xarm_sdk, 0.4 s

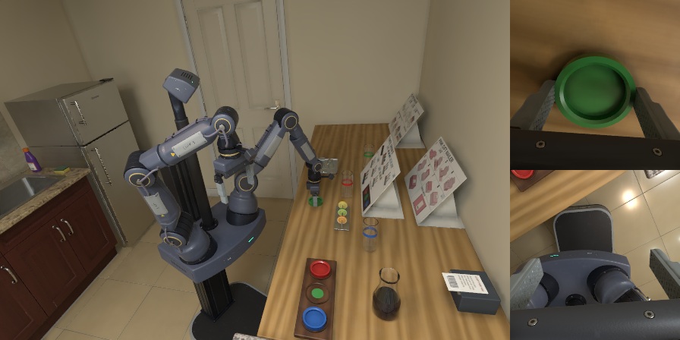R 359 -114 505, 0 0 -100, 0 -100 0, 110. L 231 536 19, -1 0 -100, 50 -87 -1, 79. Base. Camera 952 -629 991, -62 62 -48, 75 64 -13
right.set_servo_cartesian([359.4, -114.3, 504.6, 179.9, 0.1, 0.0])
right.set_gripper_position(850)
left.set_servo_cartesian([230.9, 535.7, 19.0, -179.7, 0.2, 30.0])
left.set_gripper_position(607)
base.move(0.0, 0.0, 0.0)

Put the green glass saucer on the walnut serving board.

right.set_servo_cartesian([359.1, -114.5, 504.6, 180.0, 0.1, 0.0])
left.set_servo_cartesian([247.5, 506.9, 48.0, -179.7, 0.2, 30.0])
left.set_gripper_position(575)
